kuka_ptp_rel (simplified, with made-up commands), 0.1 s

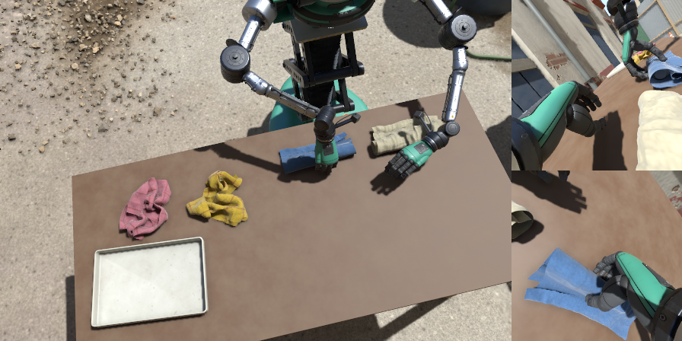R joints 90 43 -95 93 72 -70 52, 531 -153 826, -38 -1 -93, 93 3 -38, 47, tips 15 16 124, 21 78 126, 4 78 125, -12 76 122, -28 78 109. L joints 76 31 -89 56 -5 41 73, 648 38 850, 24 -62 -75, -28 69 -66, 24, tips 15 -27 124, 21 -67 125, 4 -66 126, -13 -67 122, -27 -69 109. Torso joints 227. Base. Camera 1146 -445 2154, -42 3 -91, 21 97 -7

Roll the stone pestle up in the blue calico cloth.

R: PTP_REL {A1 -0.17, A2 0.41, A3 -0.17, A4 0.88, A5 -1.12, A6 0.52, A7 0.81}
R: GRIP(49.4)
L: PTP_REL {A1 0.00, A2 -0.04, A3 0.00, A4 -0.07, A5 0.00, A6 0.03, A7 0.00}
